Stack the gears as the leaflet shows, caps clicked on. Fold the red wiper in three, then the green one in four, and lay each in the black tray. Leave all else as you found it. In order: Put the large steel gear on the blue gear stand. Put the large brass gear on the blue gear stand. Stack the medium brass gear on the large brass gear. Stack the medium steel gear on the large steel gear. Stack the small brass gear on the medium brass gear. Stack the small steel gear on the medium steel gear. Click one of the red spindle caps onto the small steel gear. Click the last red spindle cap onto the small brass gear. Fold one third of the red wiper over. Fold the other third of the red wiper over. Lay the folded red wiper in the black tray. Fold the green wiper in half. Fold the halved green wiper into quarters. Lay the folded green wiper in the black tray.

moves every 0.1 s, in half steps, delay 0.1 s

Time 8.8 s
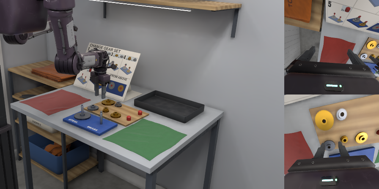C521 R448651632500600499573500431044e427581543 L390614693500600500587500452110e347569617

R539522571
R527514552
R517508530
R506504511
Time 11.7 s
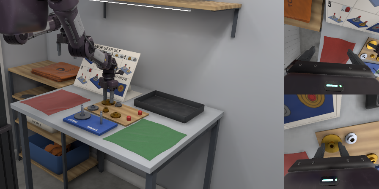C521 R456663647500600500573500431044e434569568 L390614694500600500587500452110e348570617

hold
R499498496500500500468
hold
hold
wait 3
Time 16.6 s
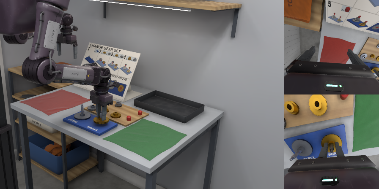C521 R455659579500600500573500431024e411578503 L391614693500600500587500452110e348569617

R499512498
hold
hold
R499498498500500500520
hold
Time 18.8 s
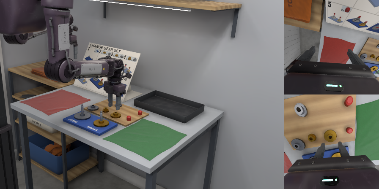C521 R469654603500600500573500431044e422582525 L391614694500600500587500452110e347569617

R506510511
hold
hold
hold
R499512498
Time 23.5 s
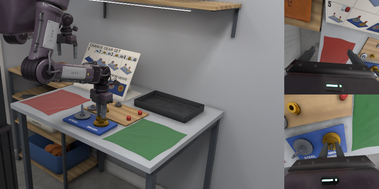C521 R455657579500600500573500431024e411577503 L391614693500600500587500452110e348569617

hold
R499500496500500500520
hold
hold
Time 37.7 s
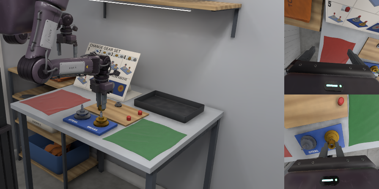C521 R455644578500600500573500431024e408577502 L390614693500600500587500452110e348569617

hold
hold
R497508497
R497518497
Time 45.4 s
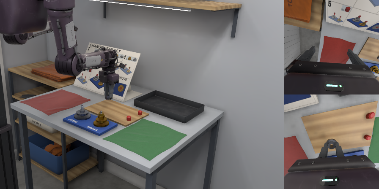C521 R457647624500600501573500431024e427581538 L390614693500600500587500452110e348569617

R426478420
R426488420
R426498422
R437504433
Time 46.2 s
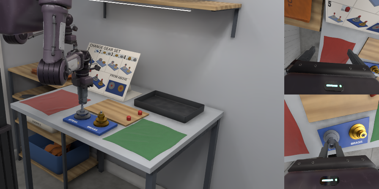C521 R430643596500600500573500431024e421580506 L390614693500600500587500451110e348569617

hold
hold
hold
hold
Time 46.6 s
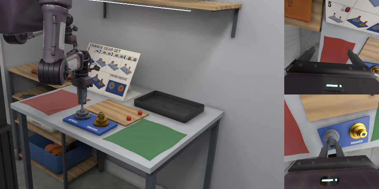C521 R429643596500600500573500431024e421579506 L390614694500600500587500452110e347569617

R500500500
hold
hold
hold
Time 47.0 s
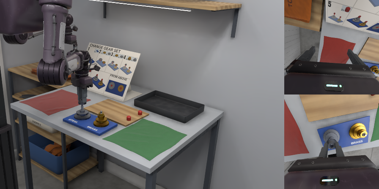C521 R430644596500600500573500431024e421579506 L391614693500600500587500452110e348569617

R497508497
R497518497
R497522499
R500520500
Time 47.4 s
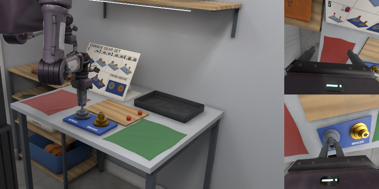C521 R429647596500600500573500431024e421579506 L390614693500600500587500452110e348569617

R499510498
hold
hold
R499506498
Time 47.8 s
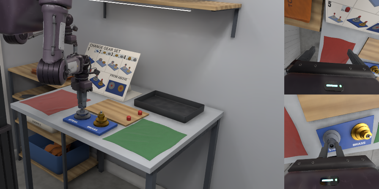C521 R429649596500600500573500431024e421580507 L391614693500600500587500452110e348569617

R499514498
R499516498
R499514498
hold
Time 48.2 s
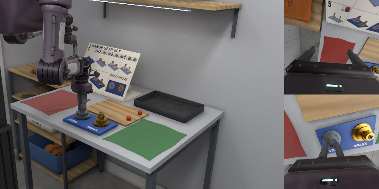C521 R429652596500600500573500431024e420580507 L390614693500600500587500452110e348569617

R499500498
hold
hold
R499500498500500500520
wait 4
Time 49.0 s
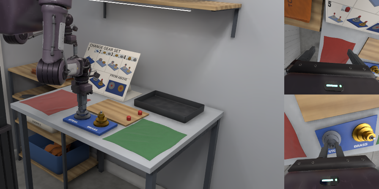C521 R429652596500600500573500431026e420580507 L390614693500600500587500452110e348569617

hold
hold
hold
R499490498
R499474498
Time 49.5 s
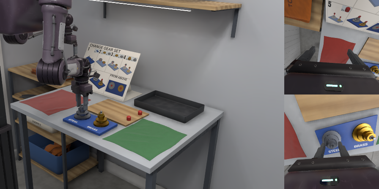C521 R429653596500600500573500431044e420580507 L390614693500600500587500452110e347569617

R518464498
R550464497
R578476498
R595494499
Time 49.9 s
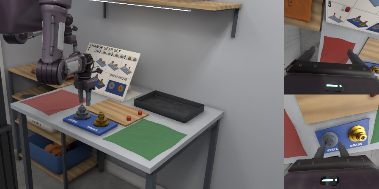C521 R434646596500600500573500431044e420580507 L390614693500600500587500452110e347569617

R603510498
R603518498
R601524499
R601526499
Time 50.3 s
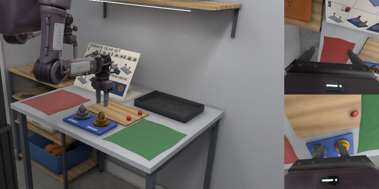C521 R460648596499600500573500431044e418582518 L391614694500600500587500452110e347569617

R599526497
R599526497
R584522498e551500537
R557516499
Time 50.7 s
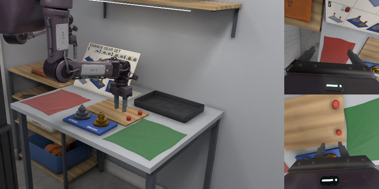C521 R479654596499600500573500431044e423582526 L391614693500600500587500452110e347569617

R530508496
hold
hold
hold
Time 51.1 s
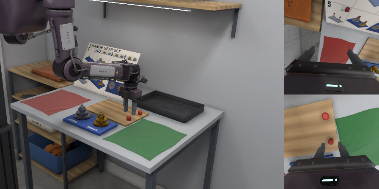C521 R488656595500600500573500431044e429582529 L391614693500600500587500452110e347569617

R498498501
R500508500
R498524501
R496534499
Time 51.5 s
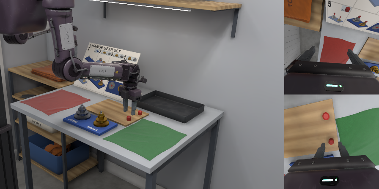C521 R487657596500600500573500431044e429582529 L391614693500600500587500452110e348569617

R496536501
R498526501
R497510499
hold
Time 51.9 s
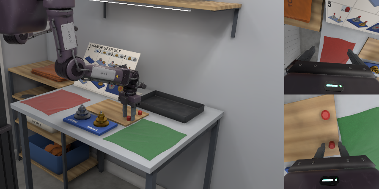C521 R487665596500600500573500431044e431582530 L391614693500600500587500452110e348569617

hold
hold
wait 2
R498498501
hold
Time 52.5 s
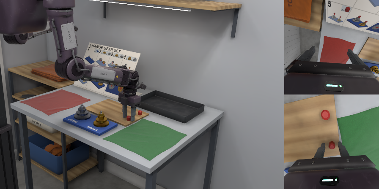C521 R487665596500600500573500431044e431582530 L391614693500600500587500452110e348569617

hold
hold
R499498498500500500466
hold
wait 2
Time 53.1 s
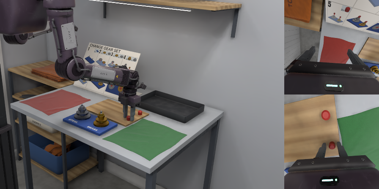C521 R487665596500600500573500431030e431582530 L391614693500600500587500452110e348569617

hold
hold
R497490499
R497474499
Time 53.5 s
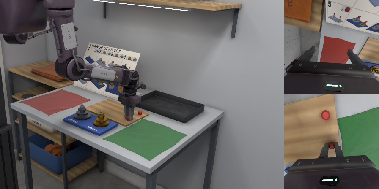C521 R487665596500600500573500431021e431582530 L391614693500600500587500452110e348569617

R482456498
R457440498
R429440497
R408454498
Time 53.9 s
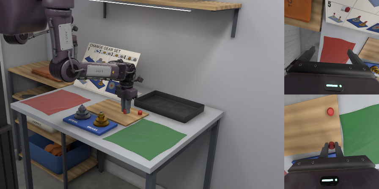C521 R481654596500600500573500431021e426582527 L391614693500600500587500452110e348569617

R398466498
R394470499
R394474499
R394480499
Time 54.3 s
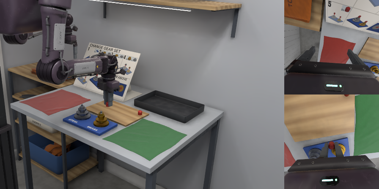C521 R458646596500600500573500431021e418582517 L390614693500600500587500452110e348569617

R396488498
R398498498
R414504496
R439506496
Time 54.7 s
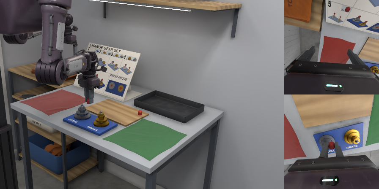C521 R436645596500600500573500431021e419580508 L390614693500600500587500452110e348569617

R466502499
R487500500
R497500499
hold
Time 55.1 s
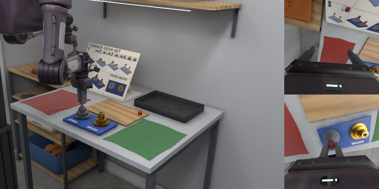C521 R429645596500600500573500431021e421580506 L390614693500600500587500452110e348569617

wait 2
R502502499
R502506499
R502508499
R499508498
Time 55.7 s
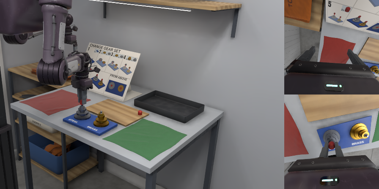C521 R429646596500600500573500431021e421580507 L390614693500600500587500452110e348569617

R499506498
hold
hold
R499498498
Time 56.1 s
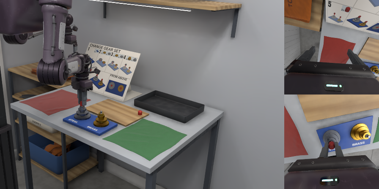C521 R430648596500600500573500431021e421580507 L390614693500600500587500452110e348569617

hold
R499502498
R499508498
R499510498
R499510498
hold
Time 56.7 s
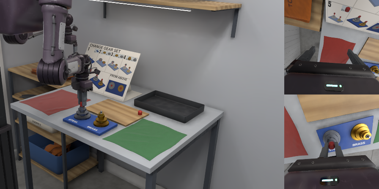C521 R430648596500600500573500431021e421580507 L390614693500600500587500452110e348569617

hold
R501504497
R501498497
R501494497
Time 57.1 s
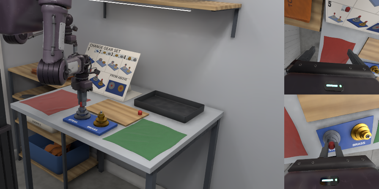C521 R429648596500600500573500431021e421580507 L390614694500600500587500452110e347569617

R499490498
hold
hold
R499490498502500499523
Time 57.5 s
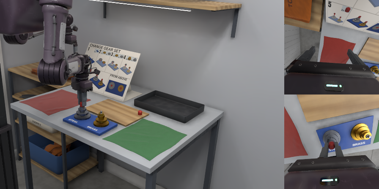C521 R429648596500600500573500431021e421580507 L391614694500600500587500452110e348569617

hold
hold
hold
hold
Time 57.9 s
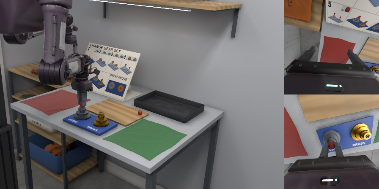C521 R429648597500600500573500431026e422580506 L391614694500600500587500452110e348569617

hold
hold
hold
R502490499
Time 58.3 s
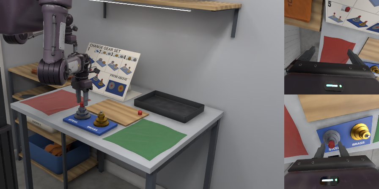C521 R429647596500600500573500431044e421580506 L391614693500600500587500451110e348569617

R504474499
R524468502
R559476511
R588488520
